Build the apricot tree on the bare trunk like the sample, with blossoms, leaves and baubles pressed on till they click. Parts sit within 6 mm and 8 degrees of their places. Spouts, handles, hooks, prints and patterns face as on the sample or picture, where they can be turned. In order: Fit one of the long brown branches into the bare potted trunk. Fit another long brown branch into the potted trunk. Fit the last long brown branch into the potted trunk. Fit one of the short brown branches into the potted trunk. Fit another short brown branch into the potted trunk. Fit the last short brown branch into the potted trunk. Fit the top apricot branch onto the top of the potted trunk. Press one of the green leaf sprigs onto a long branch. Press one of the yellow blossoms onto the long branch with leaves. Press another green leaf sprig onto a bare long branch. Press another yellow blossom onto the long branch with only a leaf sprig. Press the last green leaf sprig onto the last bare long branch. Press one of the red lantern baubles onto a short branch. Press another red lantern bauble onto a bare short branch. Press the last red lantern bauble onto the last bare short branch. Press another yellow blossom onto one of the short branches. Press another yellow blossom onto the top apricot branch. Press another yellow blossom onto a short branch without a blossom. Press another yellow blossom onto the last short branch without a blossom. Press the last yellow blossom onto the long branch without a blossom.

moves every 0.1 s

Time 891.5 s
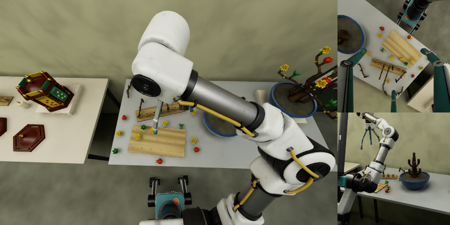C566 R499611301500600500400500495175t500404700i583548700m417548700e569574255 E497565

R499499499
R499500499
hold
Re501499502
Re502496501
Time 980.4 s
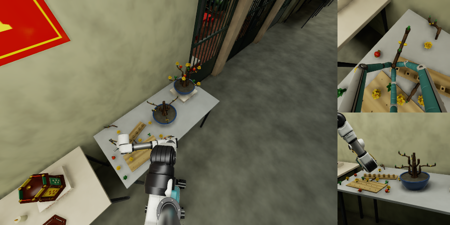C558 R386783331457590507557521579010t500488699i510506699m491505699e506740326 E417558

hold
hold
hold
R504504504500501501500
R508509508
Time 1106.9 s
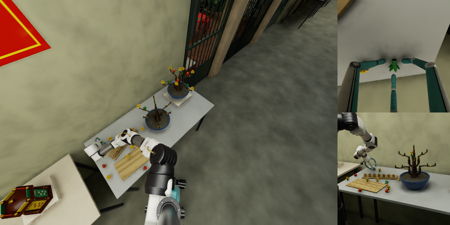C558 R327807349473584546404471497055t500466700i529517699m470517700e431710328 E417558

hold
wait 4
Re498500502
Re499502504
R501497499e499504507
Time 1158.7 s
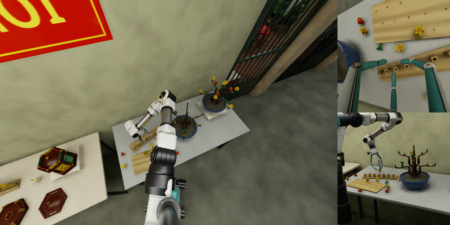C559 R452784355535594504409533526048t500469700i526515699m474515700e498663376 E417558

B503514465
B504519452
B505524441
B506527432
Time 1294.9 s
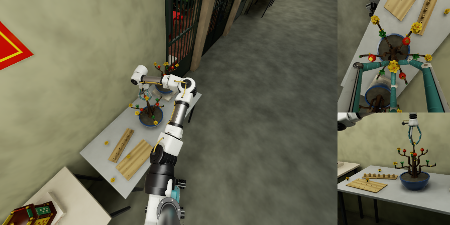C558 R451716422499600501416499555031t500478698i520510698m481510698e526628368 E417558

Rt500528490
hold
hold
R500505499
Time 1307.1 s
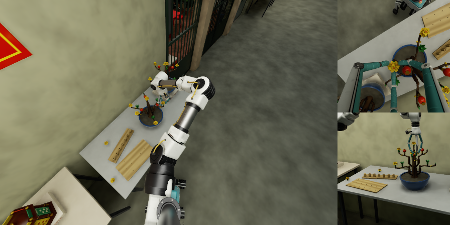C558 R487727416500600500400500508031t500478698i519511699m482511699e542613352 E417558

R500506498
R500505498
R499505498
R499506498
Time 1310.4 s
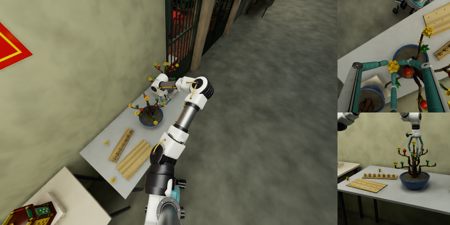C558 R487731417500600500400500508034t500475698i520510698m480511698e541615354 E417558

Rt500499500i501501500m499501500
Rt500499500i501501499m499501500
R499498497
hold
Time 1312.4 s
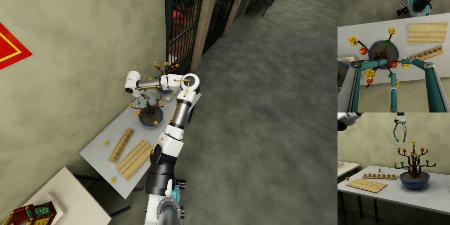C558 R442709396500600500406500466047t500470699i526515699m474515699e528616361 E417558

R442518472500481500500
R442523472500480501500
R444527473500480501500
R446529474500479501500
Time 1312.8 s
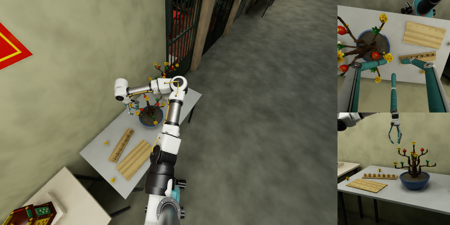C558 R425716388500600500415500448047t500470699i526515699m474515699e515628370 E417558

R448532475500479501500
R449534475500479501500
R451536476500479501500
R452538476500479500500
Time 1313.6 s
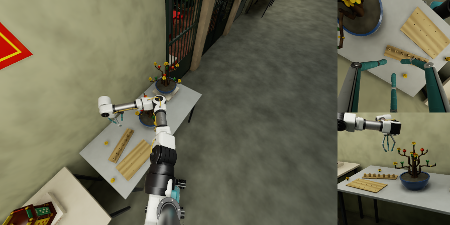C559 R392741372500600499449500414047t500470699i526515699m474515699e484675374 E417558

R453541477501479501500
R453542477501479500500
R454543478501480500500
R456543478500481501500
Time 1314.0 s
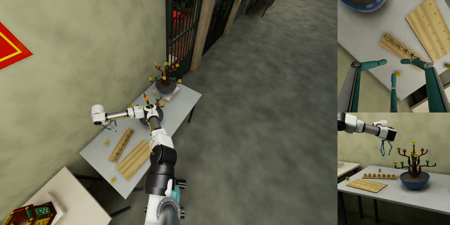C558 R374758365501600500474500403047t500470699i526515699m474515699e468689366 E417558

R457543478500482501500
R458543479501483501500
R458545479501483501500
R458546479501484501500
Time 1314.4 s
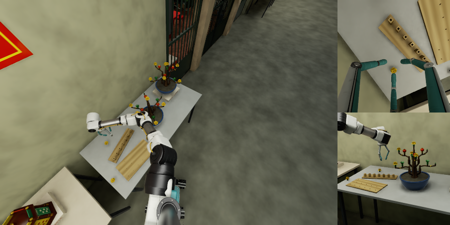C558 R359773358501600499494500400047t500470699i526515699m474515699e453698357 E417558

R459546480501485501500
R461545480501486501500
R464542482501487501500
R469537484501489501500
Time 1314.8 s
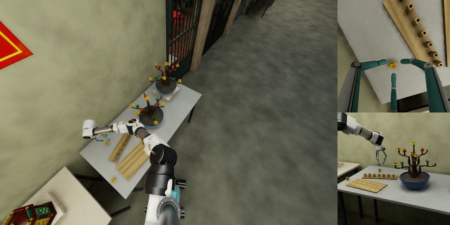C558 R346789352501600499511499401047t500470699i526515699m474515699e439702343 E417558

R477529488501492501500
R484520491501495501500
R491510495
R497504497
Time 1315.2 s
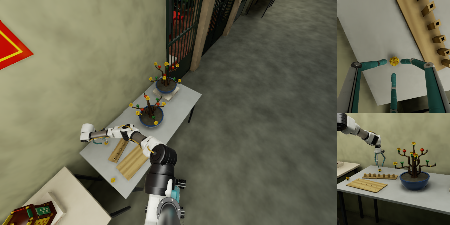C558 R341796350500600500517500401047t500470699i526515699m474515699e430703334 E417558

hold
hold
hold
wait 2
R503498498
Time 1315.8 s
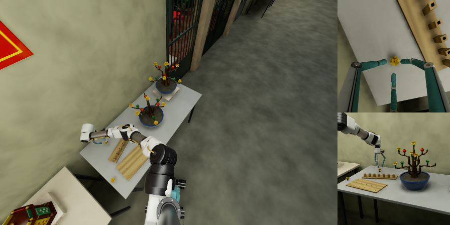C558 R340796350500600500517500401047t500470699i526515699m474515699e430703333 E417558

hold
hold
R503498499
hold
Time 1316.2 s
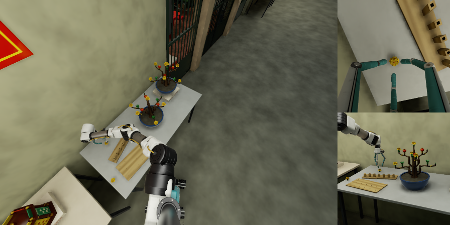C558 R341796350500600500516500401047t500470699i526515699m474515699e430703334 E417558

R502498499
hold
R502501498
R502507498
R502514498
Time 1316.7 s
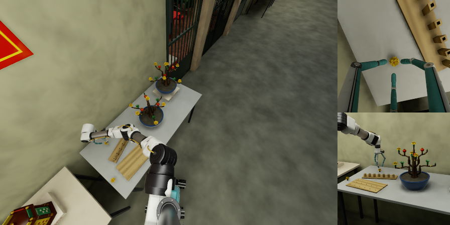C558 R341797350500600500517500401047t500470699i526515699m474515699e430704334 E417558

R502519498
R502521498
R502519498
R502515498500500500500t500501500i499499500m501499500
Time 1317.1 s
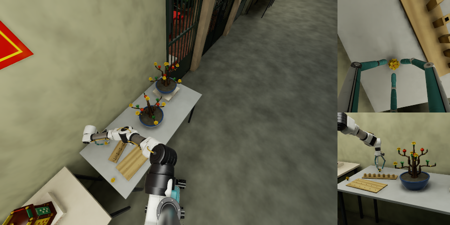C558 R341804350500600500516500401047t500470699i526515699m474515699e428705329 E417558

R502510498t500506499i493496499m507496499
R502505498t500501500i499500500m501500500
Rt500506499i493496499m507496499
Rt500498501i502501501m497502501
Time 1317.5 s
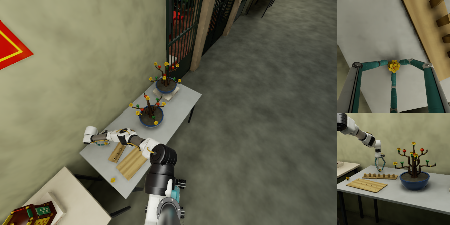C558 R341808350500600500517500401040t500473699i523513699m478513699e426705326 E417558

hold
R502498499t500501500i499499500m501499500
Rt500508498i490495497m510494497
Rt500502500i498499500m502499500
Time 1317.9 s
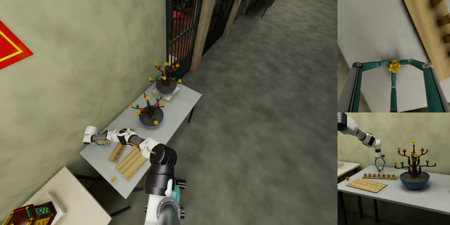C558 R341808350500600500517500401036t500475699i521512699m479512699e426705326 E417558

Rm501500500
Rt500505499i494496499m507496499
Rt500511497i486492496m514492496
Rt500514496i483490494m517490494
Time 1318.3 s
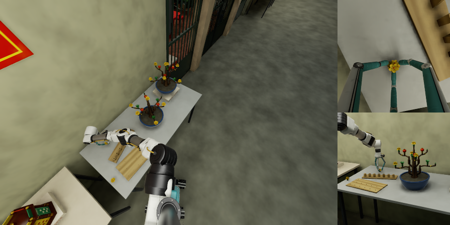C558 R341808350500600500517500401034t500476699i520511699m481511699e426705326 E417558

hold
hold
Rt500509498i487493496m513493496
Rt500507498i490495497m510494497
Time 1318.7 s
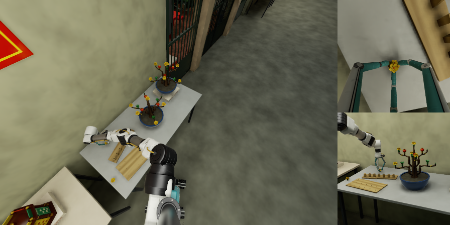C558 R341808350500600500517500401031t500478699i519511699m481511699e426705326 E417558

hold
hold
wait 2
R503497498
hold
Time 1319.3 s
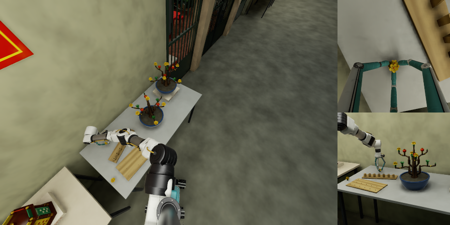C558 R341808350500600500517500401031t500478698i519511699m481511699e426705326 E417558

hold
hold
R502491498
R503484499
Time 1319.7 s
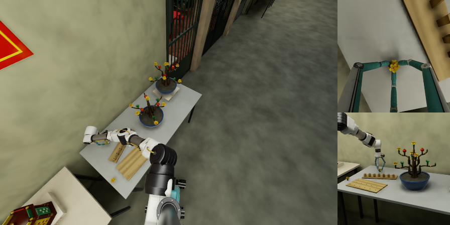C558 R341807350500600500517500401031t500478698i519511699m481511699e426706327 E417558

R509475505
R516470513
R525465524
R532463532
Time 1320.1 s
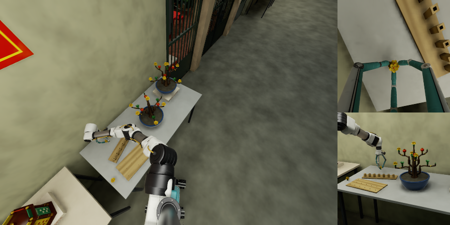C558 R344800352500600500517500401031t500478698i519511699m481511699e434705337 E417558

R538462538499499500500e539486546
R540462540
R541461541
R540462541
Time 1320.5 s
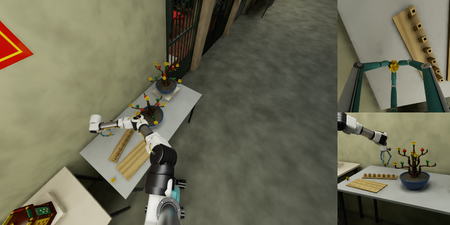C558 R357786367499600500517500402031t500478698i519511699m481511699e448700352 E417558

R539461540
R538460539500499500500t500506499i490496497m510493496
R538459538
R538458538
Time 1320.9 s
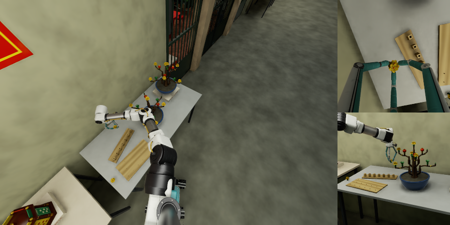C558 R370774380499600500518500402031t500478699i518511698m481511699e461693363 E417558

R537457537
R536457537
R536456537500499500500
R537456537
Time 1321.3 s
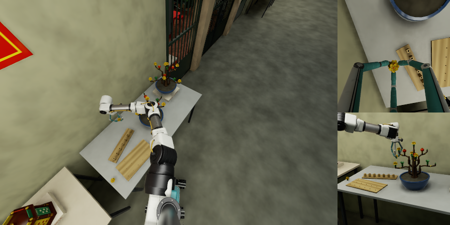C558 R381760393499600500518500402031t500477699i518511698m481511699e472683370 E417558

R537455537500499499500
R537455537
R536456537
R536457537
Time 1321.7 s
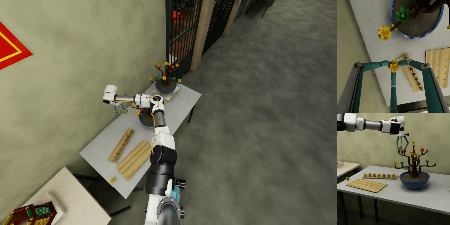C559 R393745406500600500519500402031t500477699i518511698m481511699e481673374 E417558

R537458538500499500500
R538460538
R540462540
R540465540
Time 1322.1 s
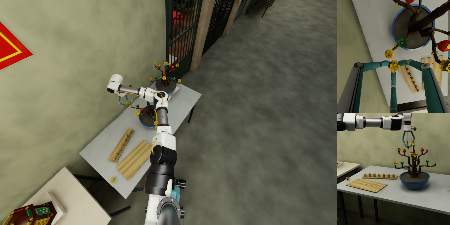C559 R404734418500600500520500402031t500477699i518511698m481510699e488665376 E417558

R542469542
R543472543500499500500m512495496
R545478546
R546485545
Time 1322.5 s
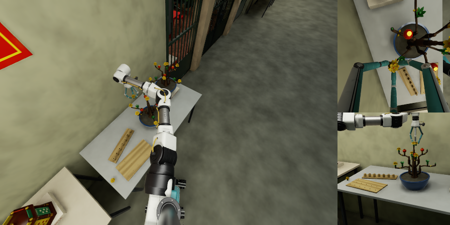C559 R419723435500600499521499402031t500478699i518511698m481511698e491660376 E417558

R542494541
R537500535
R529503526
R521504519
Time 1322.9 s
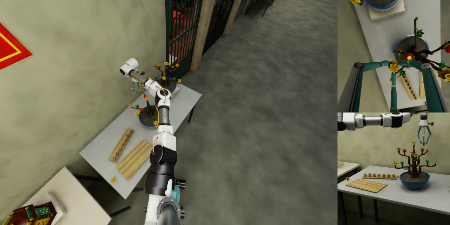C559 R432722448500600499521499402031t500478699i518511698m481511698e490660376 E417558

R513502509i491496498m511493497
hold
R504499498
hold
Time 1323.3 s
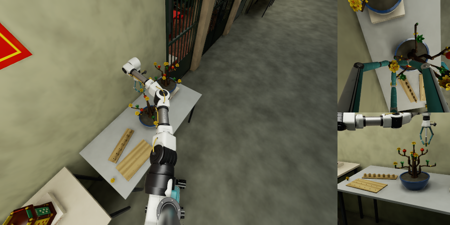C559 R434723451500600499521499402031t500478699i518511699m481511699e489661376 E417558

R502499497501500500500
hold
R505500497
R509503498
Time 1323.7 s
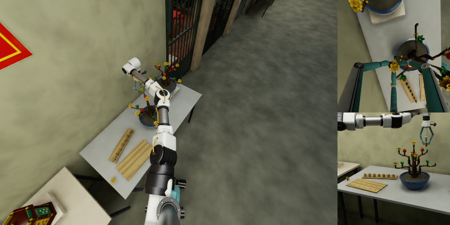C559 R435723451500600500521500402031t500478699i518511699m481511699e489661376 E417558

R512507499501500500500
R512509499
R509509499
R505506498
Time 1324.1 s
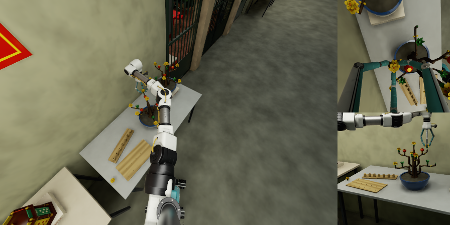C559 R437726452500600500521500402032t500477699i519512699m481511699e492659376 E417558

R503505497
R502505496i490493497m511494496
R502505496
R503505497
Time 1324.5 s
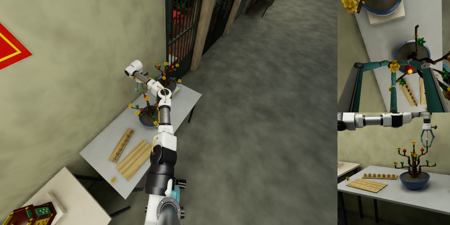C559 R438729452500600500521500402033t500477699i520512699m481511699e493659376 E417558

R502504497
hold
hold
hold
R502503497t500510497i487492495m513493496
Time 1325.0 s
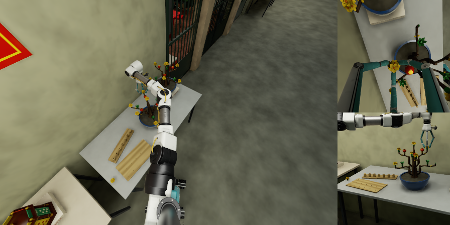C559 R437730452500600500521500402033t500476699i520512699m481511699e492660376 E417558

R502507498t500513496i482489493m518491494
R502511498t500514496
R502513498t500517495i479487492m522489492
R501515498t500522493i473483489m528486489
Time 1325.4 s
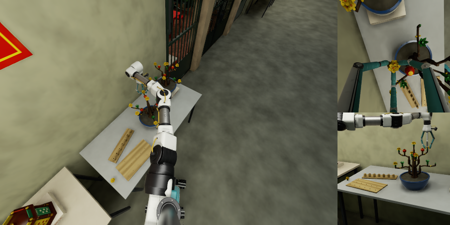C558 R437732454500600501521501402032t500476699i519511698m481510698e492661377 E417558

R501517498t500527490i468481486m533483486
R501516498t500529489i465480484m535481484
Rm534481485
hold
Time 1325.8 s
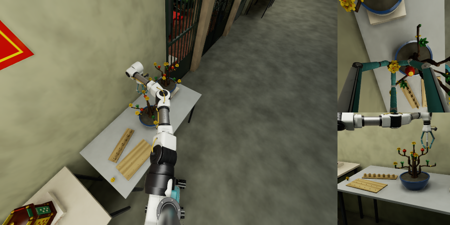C558 R437732456500600501521501402031t500477697i519511697m482510697e490662379 E417558

R500516499499500500500
hold
hold
hold
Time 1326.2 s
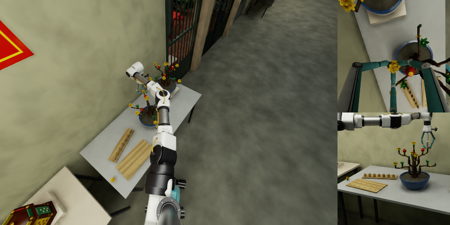C558 R437733456499600501521501402031t500476697i518511697m482509697e490662379 E417558

hold
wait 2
R501503496
R503494494t500522493i474485490m526486490
R503493494t500508498i491495497m509495497
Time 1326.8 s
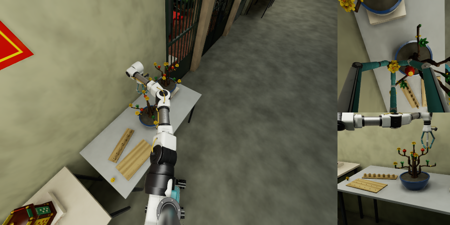C558 R438732455499600501521501402031t500476697i518511698m481509697e491661378 E417558

Rt500499500i501500500m500500501
Rt500498500i501500500m499500500
Rt500498500i501500500m499500500
hold
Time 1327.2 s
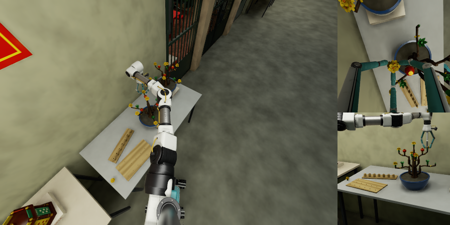C559 R438731453500600500521500402036t500474698i520512698m479510698e493659376 E417558

hold
hold
R503490497
R502482495t500499500i501500500m500500499
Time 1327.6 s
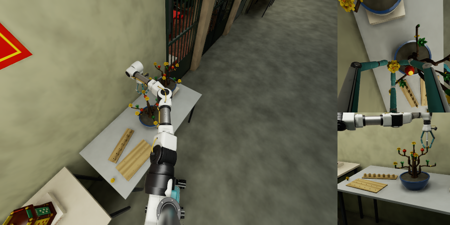C559 R438731452500600500521500402037t500473698i521512698m479510698e494659376 E417558

R498473485501499500500
R493470470500497500500i502501500m498502500
R488468453500496500500t500499501i503502501m496504502
R485467441500494501500t500498501i504502501m496504502e529468497
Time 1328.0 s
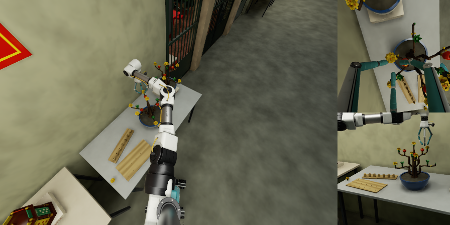C559 R436722445500600501524501403040t500472698i523513698m477512698e500652375 E417558

R482467434500493501500t500498501i503502501m497503501e527471495
R481469431499492501500m498502501
R479474430499492500500t500499501
R478480429499491500500
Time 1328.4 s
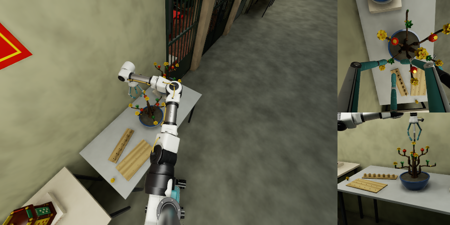C559 R430713427500600501531501405046t500470699i525515699m474515699e509641374 E417558

R477489428499491500500i501500500
R478498428499490500500
R479508428499490500500
R479517429499490500500
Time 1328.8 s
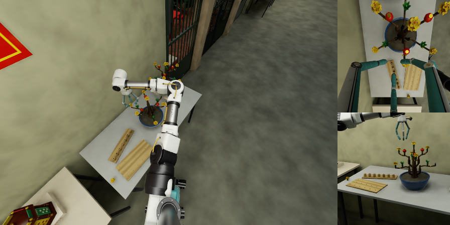C559 R421710400500600502542501409048t500470700i526515699m474515700e510640374 E417558

R479525430499489500500
R478530431499489500500
R479534433499489500500
R480536435499489501500
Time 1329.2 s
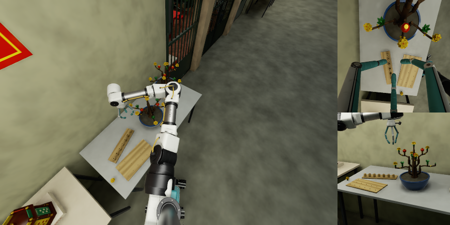C558 R415718380500600501552501415048t500470700i526515699m474515700e506645375 E417558

R481539437499488501500
R482541439499488500500
R482543440499488500500
R482545442499489500500
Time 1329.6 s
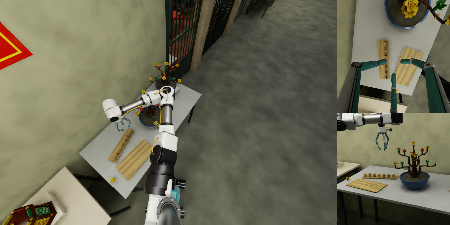C558 R407734357500600501564500424048t500470700i526515699m474515700e496656377 E417558

R482546443500489500500
R483546442500489500500
R483546442500488501500e466548489
R482545442500489501500
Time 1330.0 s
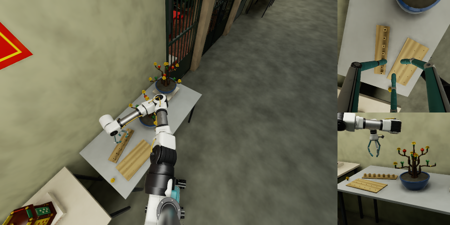C558 R402748341501600500573500431048t500470700i526515699m474515700e485674374 E417558

R482545441500489501500
R482545439500489500500
R482544439500489500500
R481543439500489501500
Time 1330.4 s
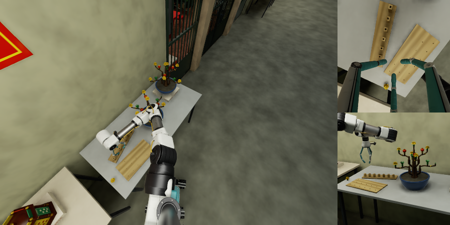C558 R395766319501600500582500443048t500470700i526515699m474515700e472692367 E417558

R481541439500490501500
R482540439500490501500
R481538438500491500500
R481537437500491500500
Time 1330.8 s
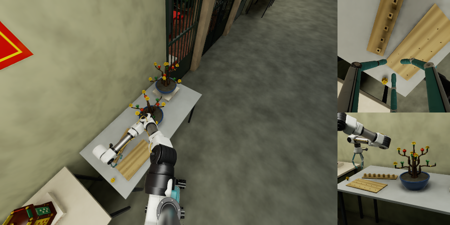C558 R388780299500600500588500453048t500470700i526515699m474515700e460707355 E417558

R480535435500492501500
R481532435500492501500
R482527440500493501500
R484523446500494501500
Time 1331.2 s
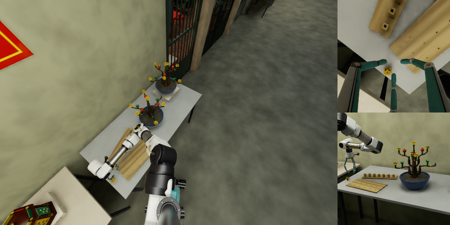C558 R382790280500600500592500460048t500470700i526515699m474515700e448717339 E417558

R487517458500496501500
R491511469
R495505483
hold
